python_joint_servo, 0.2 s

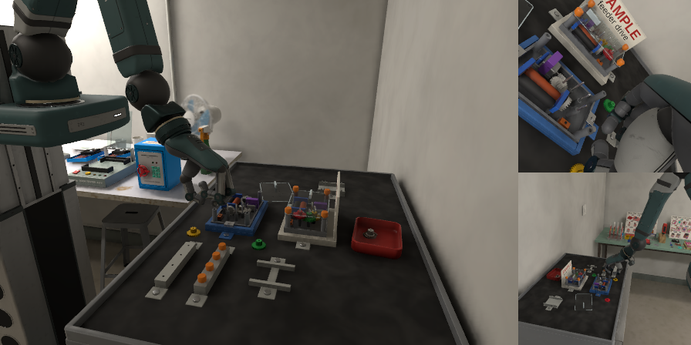R joints 18 31 134 -24 -14, 493 -135 48, 1 -16 -99, 99 -12 3, 3, tips 18 34 106, 18 61 108, 6 43 74. Torso joints 788. Base. Camera 711 -655 315, -21 92 -33, 97 23 1
arm.servo_j([0.316, 0.534, 2.342, -0.420, -0.249])
arm.gripper.move(0.003)
arm.move_thumb(0.018, 0.034, 0.106)
arm.move_index(0.018, 0.061, 0.108)
arm.move_middle(0.006, 0.043, 0.074)
torso.move(0.788)
base.move(0.000, 0.000, 0.000)

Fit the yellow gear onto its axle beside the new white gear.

arm.servo_j([0.363, 0.578, 2.374, -0.511, -0.372])
